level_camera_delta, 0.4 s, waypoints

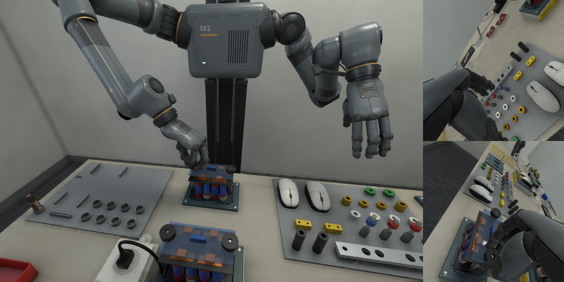R -57 332 428, 0 100 0, 91 0 -40, 19, tips 17 27 123, 25 62 124, 6 64 125, -13 42 57. L 355 244 411, 28 96 10, 21 -16 96, 96, tips 17 13 122, 29 -106 123, 6 -107 125, -18 -107 121. Base. Camera 1190, -1 52 85, 100 2 0

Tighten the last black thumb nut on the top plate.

R500500496498606499485t502515496i499491497m500492497r500500500 L500500500 B500500500
